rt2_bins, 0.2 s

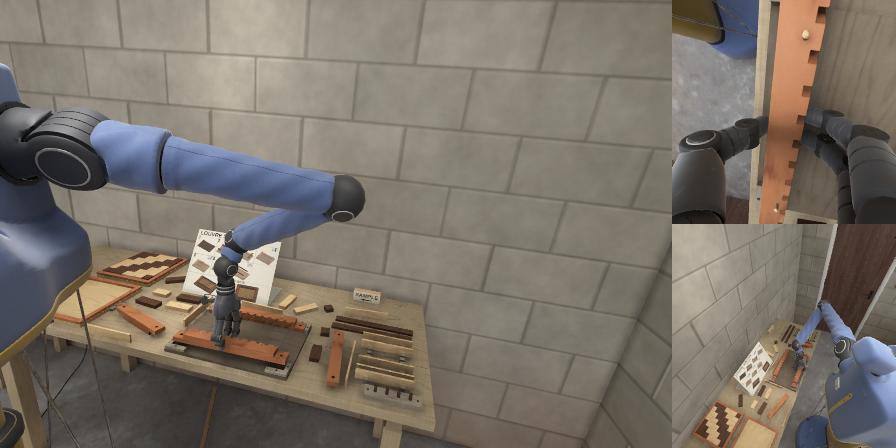R 292 -474 66, -11 0 -99, 95 -29 -10, 34, tips 0 -27 175, 15 31 178, -15 29 177. Base. Camera -637 -641 790, 94 -18 -29, -16 -98 9

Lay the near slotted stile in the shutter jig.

0 128 128 125 126 128 128 223 128 128 128 128 128 128 128 128 128 128 128 128
